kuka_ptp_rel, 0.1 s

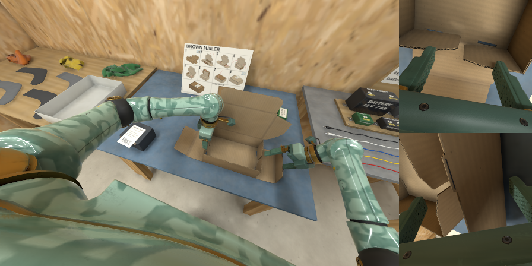R joints 32 25 -20 81 104 -110 50, 485 -186 60, -3 61 -79, 4 -79 -61, 105. L joints 65 29 -77 95 97 -108 11, 463 120 84, 1 0 -100, -100 -5 -1, 74. Torso joints 351. Base. Camera 129 27 599, 55 22 -80, 37 -93 0

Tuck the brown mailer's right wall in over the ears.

R: PTP_REL {A1 -0.10, A2 -0.40, A3 -0.25, A4 0.05, A5 -0.55, A6 0.41, A7 0.03}
L: GRIP(73.9)
